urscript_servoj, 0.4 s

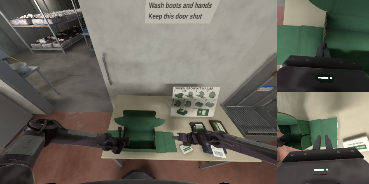R joints 43 77 -94 104 -17 1 110, 377 -273 93, 29 46 -84, -2 -88 -48, 14. L joints 55 35 -119 97 -12 -53 122, 398 116 26, 49 -2 -87, -3 -100 1, 3. Torso joints 905. Base. Head 0 45. Camera 135 -2 818, 71 0 -71, 0 -100 0
servoj([0.7469, 1.3400, -1.6446, 1.8182, -0.2913, 0.0218, 1.9172]) # right
rq_move(222) # right
servoj([0.9640, 0.6183, -2.0797, 1.6983, -0.2010, -0.9308, 2.1247]) # left
rq_move(249) # left
set_torso([0.905])
set_base([0.000, 0.000, 0.0000])
set_head([-0.0015, 0.7814])

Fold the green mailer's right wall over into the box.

servoj([0.7051, 1.2641, -1.7274, 1.5106, -0.1483, 0.3894, 1.9037]) # right
servoj([0.9905, 0.6737, -2.1769, 1.7070, 0.0188, -0.7789, 2.0732]) # left
rq_move(255) # left
set_base([0.000, 0.000, 0.0001])
set_head([-0.0008, 0.7824])
